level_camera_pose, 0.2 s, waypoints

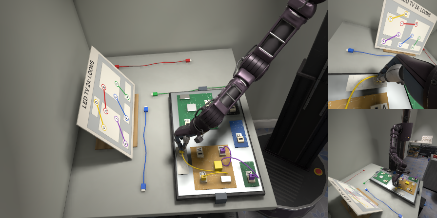R 12 939 562, -5 96 -28, -87 10 49, 0, tips 12 34 106, 14 46 106, 4 42 102, -9 36 47, -18 35 43. Base. Camera 1040, -5 78 63, 100 6 0
R503735390495596472413510549000t500500500i500500500m500500500r500500500l500500500 B500500500

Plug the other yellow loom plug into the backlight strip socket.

R503736390496596472413511548000t502514496i501488496m501499501l501499500
